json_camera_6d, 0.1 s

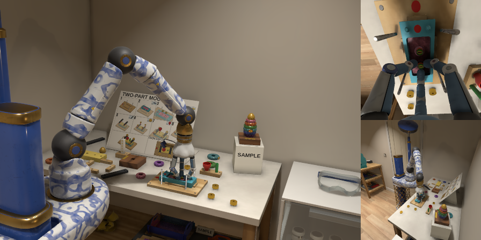R 7 223 1554, -5 95 29, 83 -12 54, 15, tips 0 -17 146, 14 7 146, -13 7 146. Base. Camera 708, 4 -96 -29
{"arm": {"position": [0.007, 0.223, 1.554], "rotation": [-0.555, -0.272, 0.786, 0.830, -0.121, 0.544], "gripper": 0.015, "thumb": [0.000, -0.017, 0.146], "index": [0.014, 0.007, 0.146], "middle": [-0.013, 0.007, 0.146]}, "base": [0.000, 0.000, 0.000]}

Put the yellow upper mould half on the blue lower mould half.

{"arm": {"position": [0.008, 0.219, 1.553], "rotation": [-0.562, -0.265, 0.783, 0.826, -0.129, 0.549], "gripper": 0.017, "thumb": [0.000, -0.017, 0.147], "index": [0.014, 0.007, 0.146], "middle": [-0.014, 0.008, 0.146]}, "base": [0.000, 0.000, 0.000]}
